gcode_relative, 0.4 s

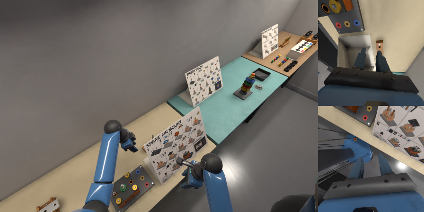R 302 -152 1013, 5 30 -95, 95 -31 -5, 44. L 507 88 996, 4 -30 -95, 97 25 -4, 32. Base. Camera 109 -9 1765, 67 -7 -74, -11 -99 0

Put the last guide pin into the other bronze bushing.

T2 G91 G1 X67.5 Y-64.7 Z-10.1 A-2.8 B-1.6 C-7.3 S31.8
